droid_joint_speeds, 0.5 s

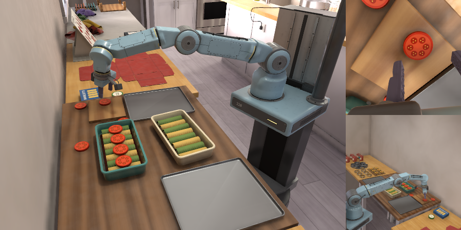R joints 28 70 3 32 -33 81 12, 720 -359 72, 10 -18 -98, -86 -51 1, 62. Torso joints 555. Camera 1093 632 616, -51 -67 -54, -79 61 0

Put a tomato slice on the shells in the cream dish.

[0.03, 0.08, 0.08, 0.03, 0.03, -0.17, -0.22, 0.13, 0.000]
